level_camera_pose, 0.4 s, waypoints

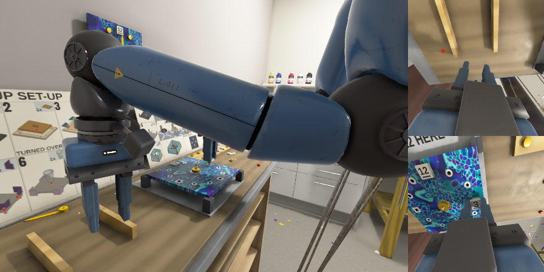R 30 202 623, 0 100 0, 51 0 86, 23. L -138 188 265, 0 100 0, 76 0 65, 34. Base. Camera 1136, 1 21 98, 100 -5 0
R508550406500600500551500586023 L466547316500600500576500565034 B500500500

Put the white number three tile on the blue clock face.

R507551406500600500551500586000
